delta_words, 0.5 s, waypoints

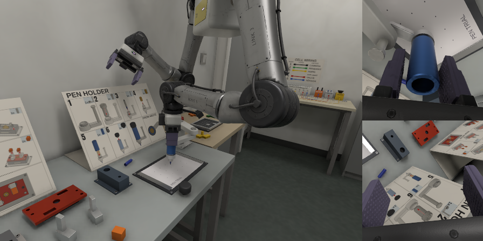R -208 77 757, -13 64 -76, -77 -55 -33, 94. L -17 296 678, 1 100 0, 9 0 -100, 43. Base. Camera 418, 2 31 95, 100 -6 0

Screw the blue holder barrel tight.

R right 0 tipaway 0 L right 1 ccw 17 close 14 B500500500
